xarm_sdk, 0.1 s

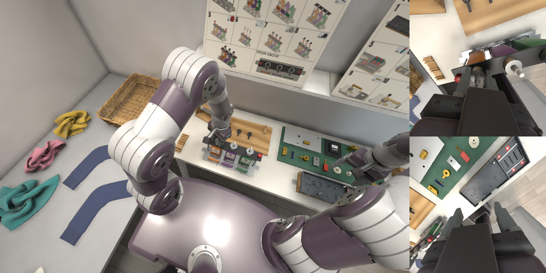R 376 -394 215, 0 1 -100, -53 -85 -1, 74. L 374 102 149, 1 0 -100, -46 -89 0, 32. Base. Camera 5 24 818, 47 19 -86, 36 -93 0
right.set_servo_cartesian([375.8, -393.9, 215.5, -179.6, 0.0, -32.3])
right.set_gripper_position(667)
left.set_servo_cartesian([374.0, 101.8, 148.7, -179.8, -0.7, -27.2])
left.set_gripper_position(287)
base.move(0.0, 0.0, 0.0)

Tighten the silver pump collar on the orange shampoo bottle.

right.set_servo_cartesian([376.0, -394.3, 215.3, -179.6, 0.1, -32.3])
left.set_servo_cartesian([374.1, 100.8, 148.0, -179.8, -0.6, -58.2])
left.set_gripper_position(0)
base.move(0.1, 0.2, 0.0)
